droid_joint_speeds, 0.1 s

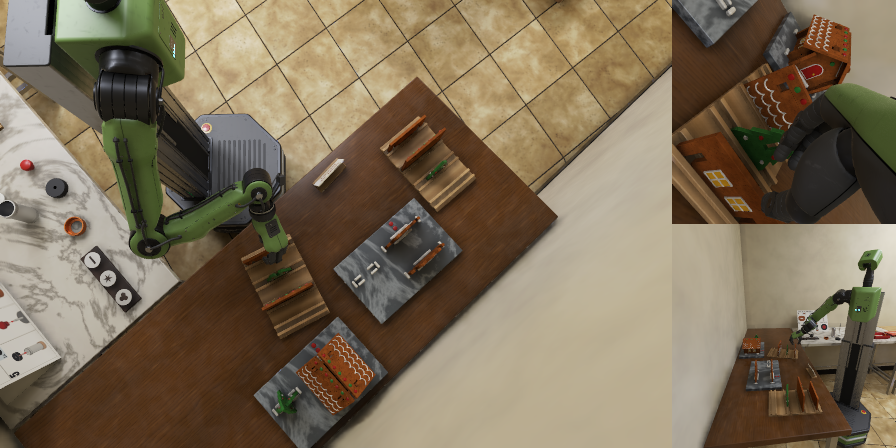R joints -16 45 128 -114 58, 294 -428 121, -37 -24 -90, 57 -82 -1, 31, tips 15 24 125, 21 69 125, 4 70 125, -12 70 122. Torso joints 813. Base. Camera 472 -570 1397, 1 16 -99, 100 -2 0

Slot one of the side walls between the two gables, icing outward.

[0.05, -0.03, -0.05, -0.01, -0.08, 0.69, 0.000, 0.000, 0.000, 0.000, 0.000, 0.000, 0.000, 0.000, 0.000, 0.000, 0.000, 0.000, 0.000, 0.000, 0.000, 0.00]
